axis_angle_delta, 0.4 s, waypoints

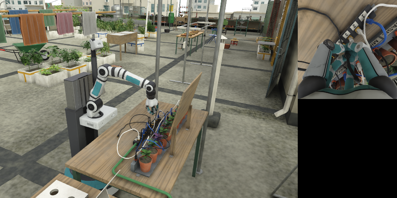R 594 83 127, 5 12 -99, 98 -19 2, 10, tips 0 -14 142, 8 -10 144, 13 -2 140, 8 8 136, -4 9 139. Base. Camera 1231 -1438 983, -37 84 -40, 91 42 3

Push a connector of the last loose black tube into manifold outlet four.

position: -2.7 6.5 2.0; rotation: 0.16 0.22 -0.96 13.2; gripper: 3.1; thumb: 0.0 2.9 -2.4; index: -4.1 2.1 -5.0; middle: -3.0 -2.2 -3.9; ring: 0.8 -2.9 -3.1; little: 3.7 -0.4 -3.9
base: 0.0 0.0 0.0
